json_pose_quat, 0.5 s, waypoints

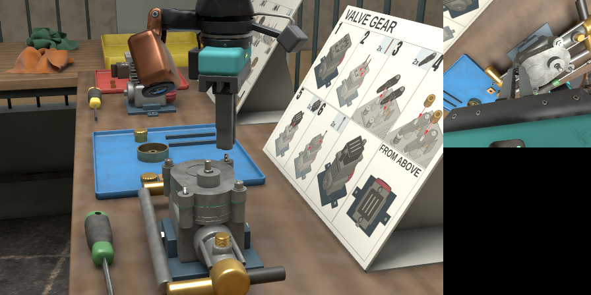R 538 72 133, 0 0 -100, -37 -93 0, 9. Camera 395 -604 373, 19 92 -35, 98 -20 0
{"arm": {"position": [0.538, 0.072, 0.133], "rotation": [0.000, -0.982, 0.190, 0.000], "gripper": 0.009}}

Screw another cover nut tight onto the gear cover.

{"arm": {"position": [0.538, 0.071, 0.119], "gripper": 0.000}}
